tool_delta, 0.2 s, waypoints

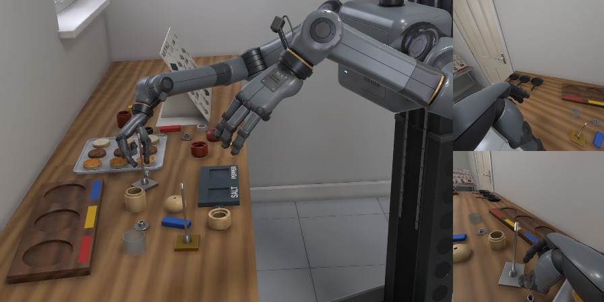R -288 693 1521, 25 89 -38, -85 1 -53, 12, tips 17 26 124, 25 66 125, 6 44 75, -13 40 67. L 12 405 1020, -29 89 35, 70 -5 71, 96, tips 17 13 122, 29 -106 123, 6 -107 125, -18 -107 121. Base. Camera 1610, -2 41 91, 100 6 0

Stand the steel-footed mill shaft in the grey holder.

R499503503499500500499t500500500i500500500m500500500r500499500 L500501500t500500500r500500500 B500500500
